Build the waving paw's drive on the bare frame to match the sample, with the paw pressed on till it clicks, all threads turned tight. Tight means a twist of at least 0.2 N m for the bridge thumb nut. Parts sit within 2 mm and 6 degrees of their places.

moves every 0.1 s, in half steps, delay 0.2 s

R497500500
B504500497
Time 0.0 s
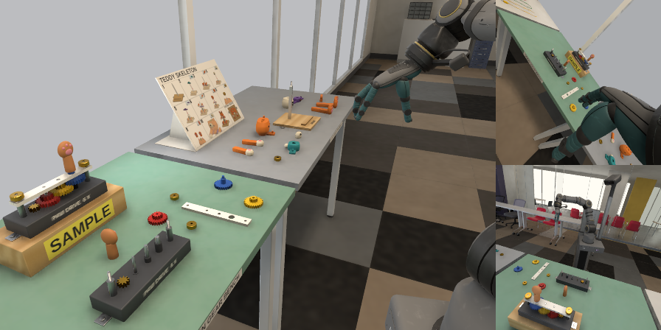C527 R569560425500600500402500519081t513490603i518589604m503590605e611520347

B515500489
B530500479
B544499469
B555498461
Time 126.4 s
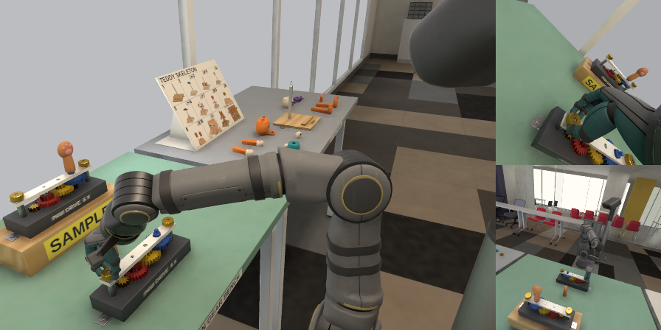C527 R436616372500600500421500561017t510524604i521553604m504554604e536565360

hold
hold
R499500501500500500500
Rt513531485
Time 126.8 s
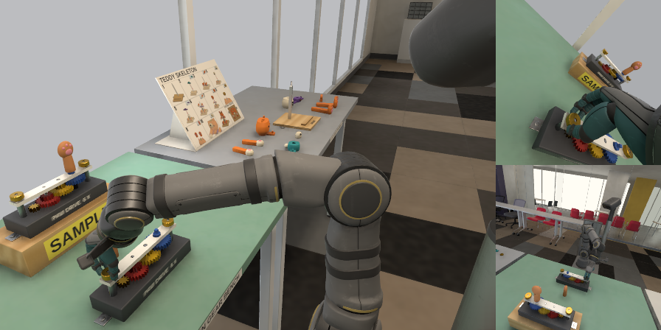C527 R436616372500600501425499566017t510524604i520553604m504554604e536564358

hold
hold
Rt511524491i498490497m500491496
Rt504508498i499496499m500497499
Rt500499500i500501500m500501500
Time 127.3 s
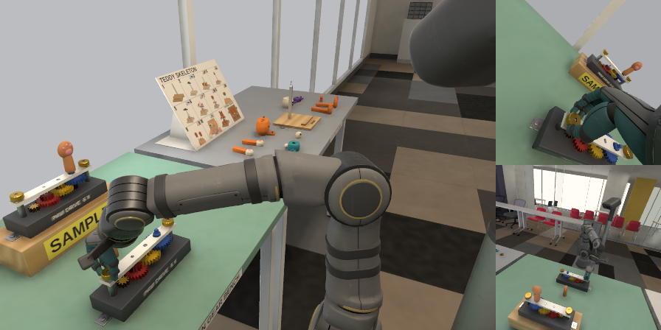C527 R436616372500600501424499565018t510524604i521553605m504555604e536565359

Rt500499500i500501500m500501500
Rt501499500i500502500m500502500
Rt501499500i500503500m500502500
Rt502495500i500506500m500505500
Rt503495500i500506500
Ri499503500
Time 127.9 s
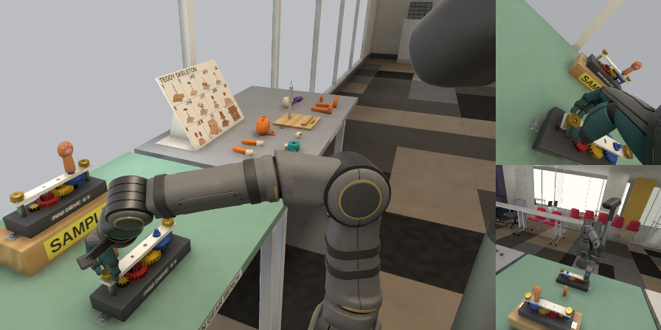C527 R436616372500600501425499566024t509521604i521556605m504557604e536564358

Rt502499500m501501500
Ri499500501m501500501
Ri500501501
Rt500501500
hold
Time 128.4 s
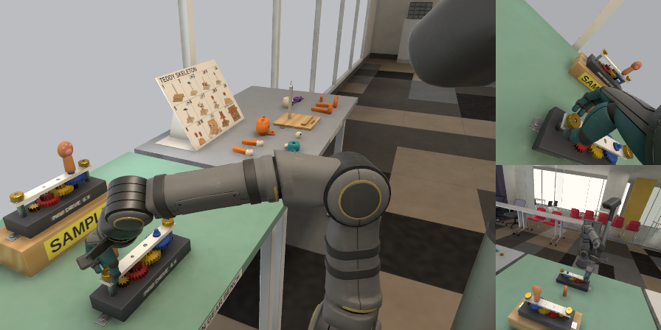C527 R436616372500600501425499566031t513517604i520561606m505561605e536564358

hold
R500480503500502500500t500497501i500503500m500504500
R500464503
R500464503t500497500i500503500
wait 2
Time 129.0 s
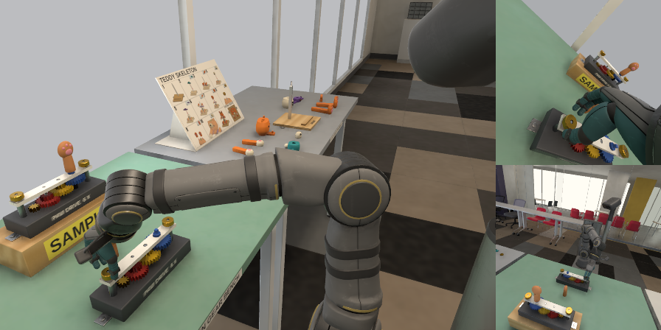C527 R436613372500600501426499567037t512515605i520564606m505564606e536564359

hold
hold
R497494514503492509500t500495500i500505500m500505500
R492486530505484517500t500492500i500508500m500508500
R486476552512472527500
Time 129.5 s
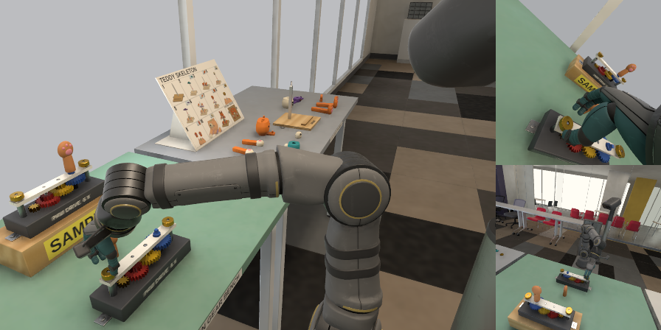C527 R436611373499600501425498566040t512513604i520565606m505566606e536565359

R482472568518462533500
R477468580525454537500
R477468589528448534500i500501500
R473466596532446527500
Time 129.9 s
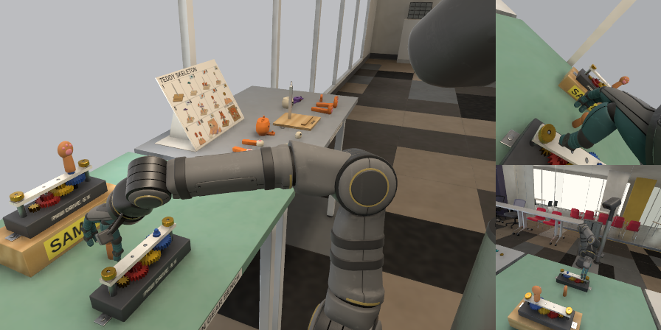C527 R432607383481598508416479549054t512506604i520572606m505573605e543567370

R470468601534444520500
R467486604531446509500
R468510600526448498500
R472538580517458489500
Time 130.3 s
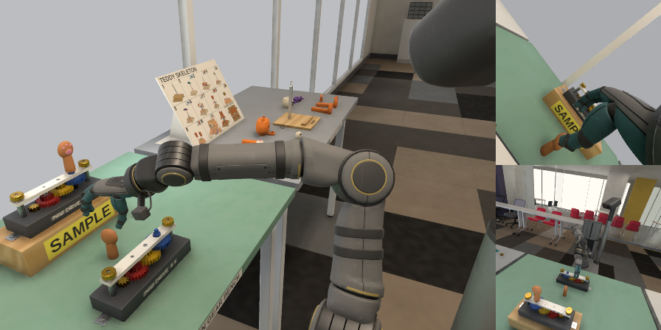C527 R427601400464592517409461515054t512506604i520573606m505573605e546576386

R479552556510470485500
R488542531
hold
hold
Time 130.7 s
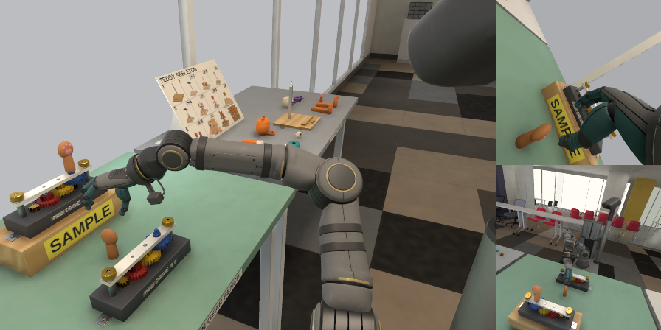C527 R423608411467593517406468493054t512506604i520573606m505573605e540587399

hold
R497504497496500493500
R496512496492498483500
R493522493485498473500
R493526493482500467500
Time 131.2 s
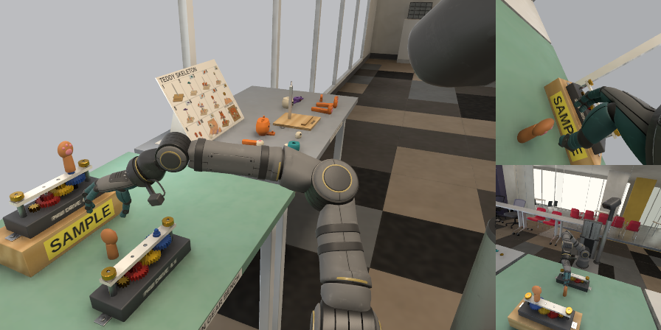C527 R423609411469594516405469493054t512506604i520573606m505573605e538588400

R493528490481500463500
R492530489482500464500
R493538490485498470500
R496546493490500479500
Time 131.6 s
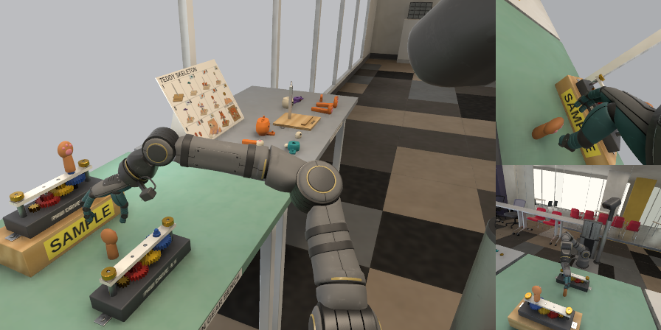C527 R423613410484599507401485494054t512506604i520573606m505573605e531589400

R499552499495500489500
R500554500
R500554500e508518514
R500550500
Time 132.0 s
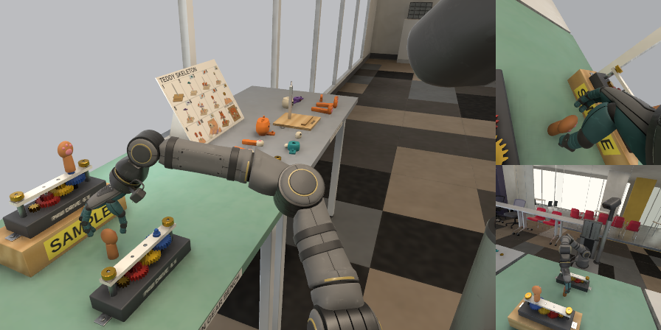C527 R422622408499600500400499494054t512506604i520573606m505573605e524591400

R500534500
hold
R500504500
hold
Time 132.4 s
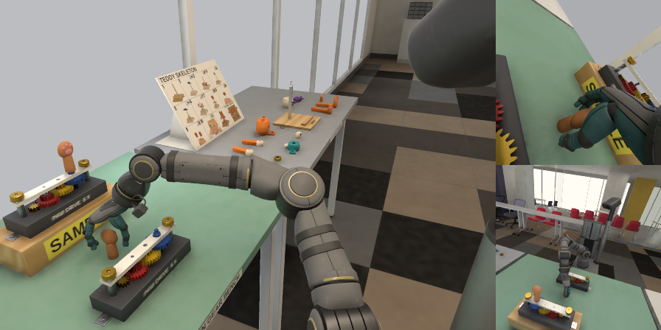C527 R422629408500600500400500494054t512506604i520573606m505573605e525593402

hold
R500502500t500506500i500496500m500494500
R500502503m500495500
R500504503i500496500m500495500
Rt500504500i500496500m500495500
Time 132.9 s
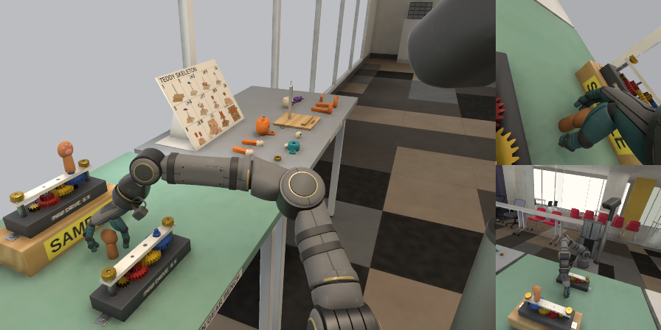C527 R422630408499600500400499494050t512508604i520571606m505570606e526593402

Rt500504500i500495500m500494500
Rt500504500i500495500m500495500
Rt500504500i500495500m500494500
Rt500504500i500494500m500494500
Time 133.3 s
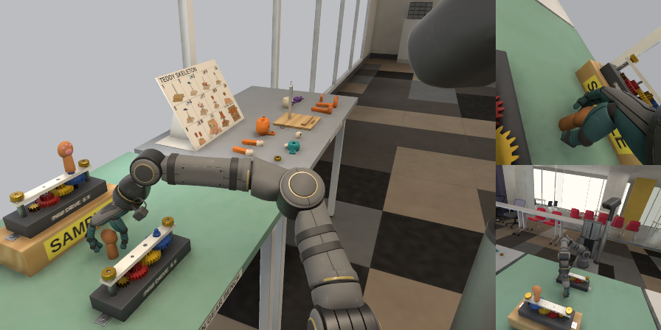C527 R422631409499600500400499494039t512513604i520566606m505564606e526593402

Rt500504500i500494500m500494500
Rt500504500i500494500m500494500
Rt500504500i500494500m500494500
Rt500504500i500494500m500494500
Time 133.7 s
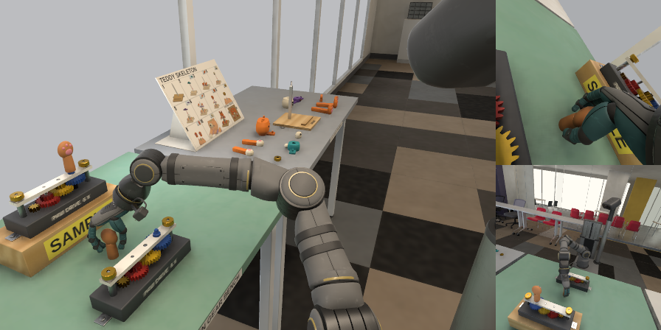C527 R422631409499600500400499494028t513518604i520559606m505557606e526593402

Rt500504500i500494500m500494500
Rt500505500i500493500m500494500
Rt500499500i500493500m500499499
Rt500502500i500496500m500498499
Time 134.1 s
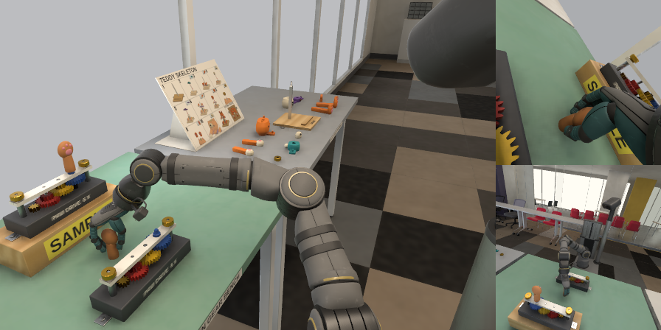C527 R422631409499600500400499494019t513521605i520553606m505551606e526593402

Rt501510498i499496498m500494497
Rt502518495i498494497m499492497
hold
R500496500i498493498m499492497
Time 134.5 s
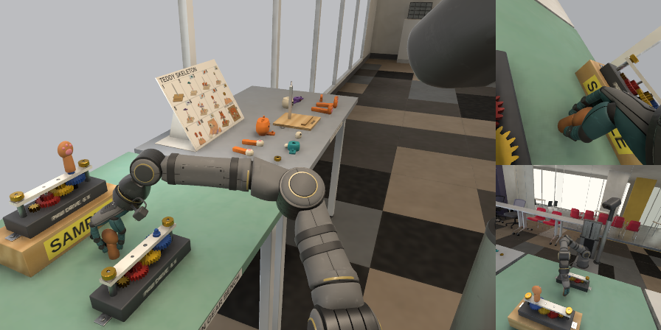C527 R422630409499600500400499494016t513521605i521549606m506550606e526593402

R500474500t501515496i499492497
R501446499501502501500m500491496
R504408499503508506500
R509378497504514510500
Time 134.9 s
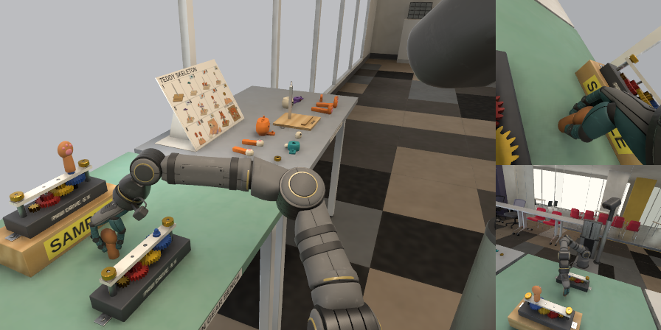C527 R422629409499600500400499494015t513523604i520550606m505550606e525592401

R514358497507522516500e518450464
R518354496508528520500e528446459
R526394495509538527500e557444456
R530442493511546534500e584440444
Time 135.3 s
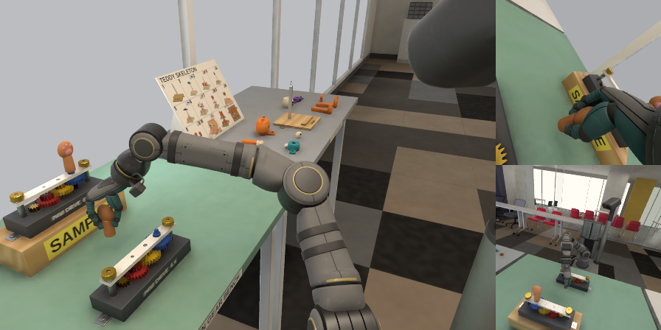C527 R424608408493600503400493503014t513522605i521549606m505549606e528584396

R534486492509552541500e600440428
R534504492506552541500t501516495
R536510491501554538500t501518495i497491497m499490496
R534514492494556531500t501520494i497490497
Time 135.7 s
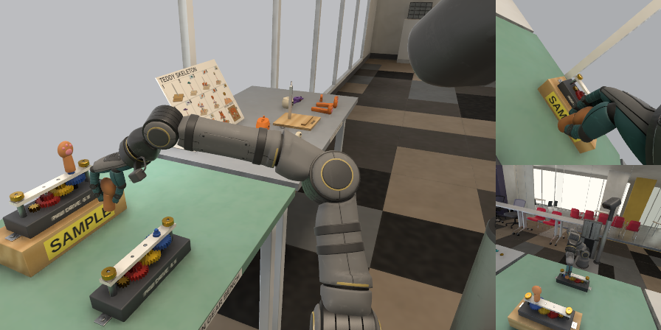C527 R428597408475596513408472529014t513522605i521549606m505549606e543574384

R535516494485560522500t501518495i498491497
R535516496480562517500t501515496i499492497m500492496
R537512495477564514500t501516496
R537508495476564512500i498492497
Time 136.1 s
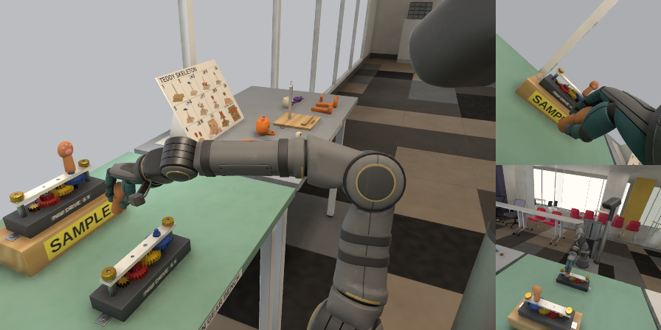C527 R434600406464591520429459557014t513523605i520549606m505549606e548567367

R535506494474564508500t501518495i498491497m500491496e490496490
R534506495473564504500t501520493i498490496m500490495e482498501
R531504498472562494500t501521493
R530504499469558482500i497490496
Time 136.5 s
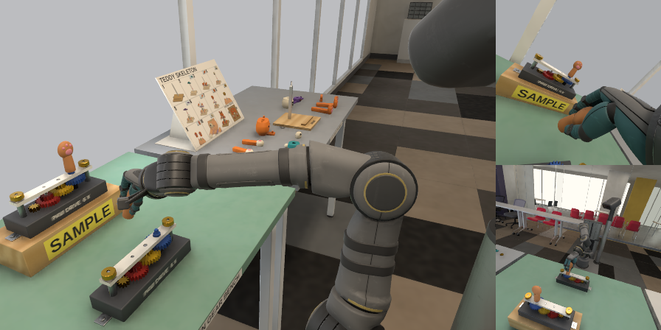C527 R440601405465592520458466584014t513522605i521549606m505549606e547566364

R527502499468556475500m499489495
R524502496469554471500
R524502496472552471500
R520502495475548471500t502518495i498491497m499490496
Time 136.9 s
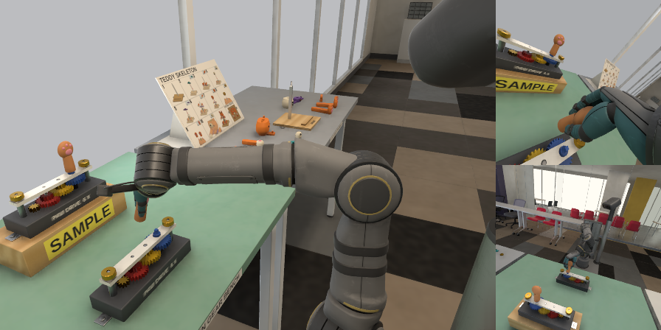C527 R446602405480597513488485598014t512523605i520549606m506550606e536564356

R516510496481538477500t502515496i499492497m499491496
R510520499488526484500
R506520500493514490500
hold
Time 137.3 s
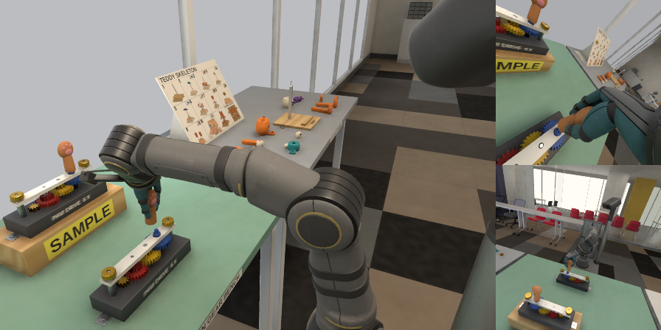C527 R450603403497600502513498599015t513523605i520549606m506550606e520567344

hold
hold
hold
hold
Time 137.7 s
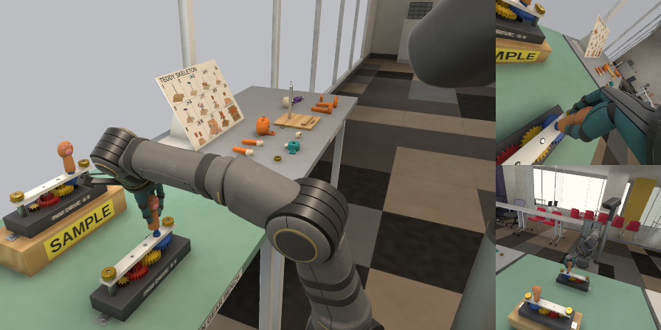C527 R450605403501600500517499599015t513522605i521549606m506550606e518567343

R500498503
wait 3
R501500501
R503502503500498500500
R503506506e513494510
R503510506500496500500e513494510
R503510506500496500500
R501512504
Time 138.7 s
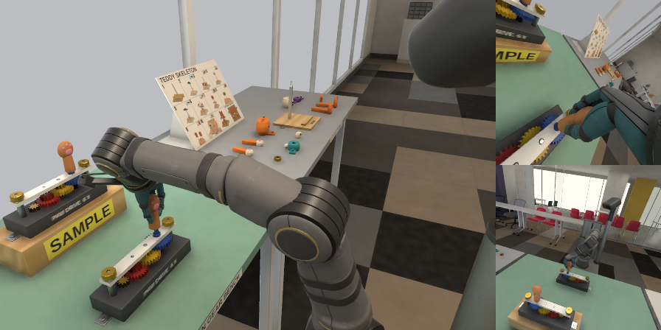C527 R451606404501600501516499599015t513522605i521549606m506550606e520567344

R500512503
R500512503
R501512501
R501512501
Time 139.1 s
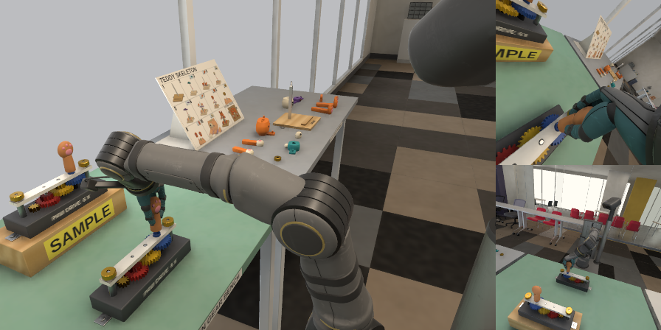C527 R451608404501600501515499599015t513522605i521549606m506550606e520567344

R500512500
hold
R499506501t502516495
R499500501t502519494i498491497m499490496
